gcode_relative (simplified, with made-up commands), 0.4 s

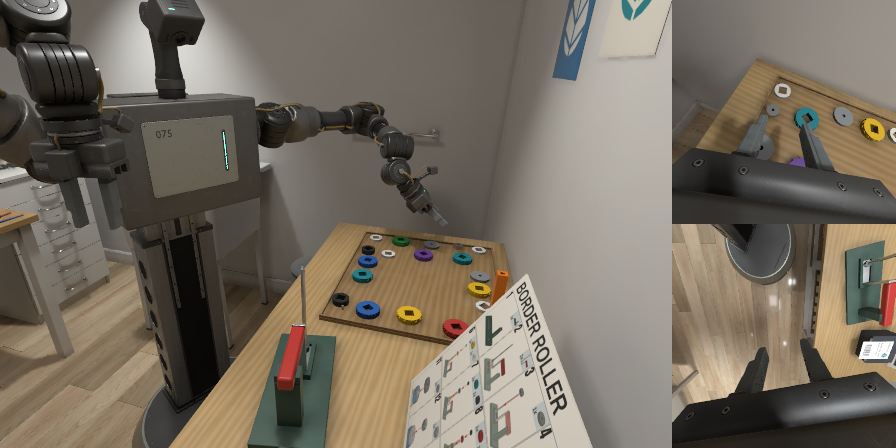R 359 -260 1153, 0 0 -100, 74 67 0, 45. L 446 615 936, 56 47 -68, 64 -77 0, 45. Camera 992 -359 1377, -66 63 -40, 69 73 1

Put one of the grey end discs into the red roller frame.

T1 G91 G1 X0.3 Y0.0 Z0.2
T2 G91 G1 X86.5 Y-29.4 Z-19.1 A-0.1 B-0.3 C-7.4 S54.6
